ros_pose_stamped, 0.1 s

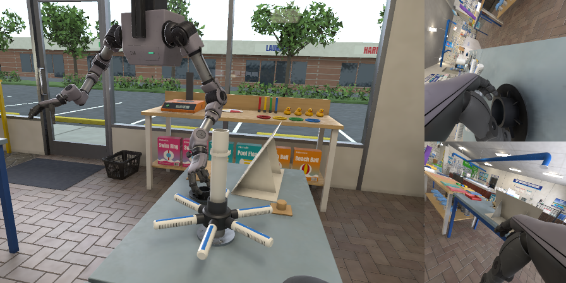R 322 -526 213, 38 0 -93, 65 -71 26, 96, tips 15 -12 123, 26 105 124, 5 106 125, -16 106 122, -40 102 103. L 292 498 44, -1 50 -87, -100 -2 0, 71, tips 15 -3 125, 24 -88 125, 5 -89 125, -11 -40 66, -27 -38 59. Base. Camera 1174 1000 497, -86 -45 -25, -48 88 4
right_pose: {position: {x: 0.3221, y: -0.5256, z: 0.2134}, orientation: {x: 0.908, y: 0.373, z: 0.179, w: 0.072}}
right_gripper: {position: 0.0960}
right_thumb: {thumb_x: 0.0150, thumb_y: -0.0121, thumb_z: 0.1231}
right_index: {index_x: 0.0259, index_y: 0.1054, index_z: 0.1244}
right_middle: {middle_x: 0.0050, middle_y: 0.1063, middle_z: 0.1253}
right_ring: {ring_x: -0.0161, ring_y: 0.1062, ring_z: 0.1217}
right_little: {little_x: -0.0397, little_y: 0.1020, little_z: 0.1032}
left_pose: {position: {x: 0.2916, y: 0.4984, z: 0.0436}, orientation: {x: -0.692, y: 0.675, z: 0.184, w: 0.180}}
left_gripper: {position: 0.0707}
left_thumb: {thumb_x: 0.0146, thumb_y: -0.0029, thumb_z: 0.1247}
left_index: {index_x: 0.0243, index_y: -0.0882, index_z: 0.1253}
left_middle: {middle_x: 0.0050, middle_y: -0.0889, middle_z: 0.1254}
left_ring: {ring_x: -0.0113, ring_y: -0.0396, ring_z: 0.0658}
left_little: {little_x: -0.0271, little_y: -0.0376, little_z: 0.0593}
base: {forward: 0.0000, left: 0.0000, turn_left: 0.000}

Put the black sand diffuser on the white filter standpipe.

right_pose: {position: {x: 0.3221, y: -0.5254, z: 0.2134}, orientation: {x: 0.908, y: 0.373, z: 0.179, w: 0.072}}
left_pose: {position: {x: 0.2912, y: 0.5019, z: 0.0376}, orientation: {x: -0.692, y: 0.675, z: 0.184, w: 0.180}}
left_gripper: {position: 0.0636}
left_thumb: {thumb_x: 0.0155, thumb_y: -0.0054, thumb_z: 0.1247}
left_index: {index_x: 0.0243, index_y: -0.0832, index_z: 0.1253}
left_middle: {middle_x: 0.0050, middle_y: -0.0839, middle_z: 0.1254}
left_ring: {ring_x: -0.0115, ring_y: -0.0397, ring_z: 0.0653}
left_little: {little_x: -0.0271, little_y: -0.0376, little_z: 0.0594}
base: {forward: 0.0001, left: 0.0000, turn_left: 0.000}
